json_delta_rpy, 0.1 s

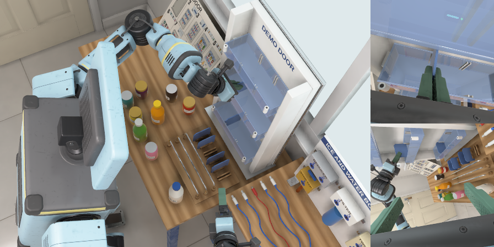R 474 -191 423, 19 87 -46, 6 -48 -88, 110. L 624 226 403, 73 23 -65, 29 -96 0, 3. Base. Camera 253 -499 1712, 11 42 -90, 98 -18 4

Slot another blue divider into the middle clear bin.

{"left": {"position": {"x": -0.2, "y": -0.1, "z": -9.4}, "grip": 0.00}}
